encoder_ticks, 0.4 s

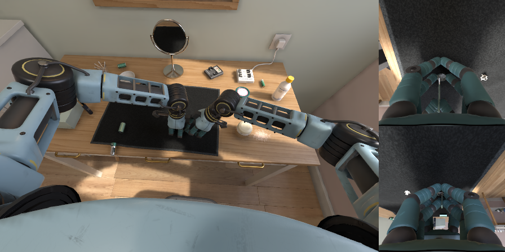R joints 57 30 -84 96 -106 56 62, 428 27 46, 0 49 -87, -100 0 0, 0, tips 19 -7 131, 19 6 130, -19 8 131, -19 -8 131. L joints 81 25 -112 95 -102 69 74, 432 93 20, 0 7 -100, 100 0 0, 0, tips 19 4 132, 19 -8 133, -19 -17 131, -19 16 131. Torso joints 685. Base. Head 6 60. Camera 120 7 618, 49 5 -87, 10 -100 0
2702,2385,1094,3141,845,2687,2754,0,19,-7,131,19,6,130,-19,8,131,-19,-8,131,2974,2338,770,3124,887,2831,2885,0,19,4,132,19,-8,133,-19,-17,131,-19,16,131,685,0,0,2048,2112,2733

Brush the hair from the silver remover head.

2692,2372,1087,3124,835,2676,2752,0,19,-5,130,19,3,129,-19,3,129,-19,-3,129,2974,2338,770,3124,887,2831,2885,0,19,-4,129,19,3,128,-19,-10,129,-19,9,129,685,0,0,2048,2112,2733
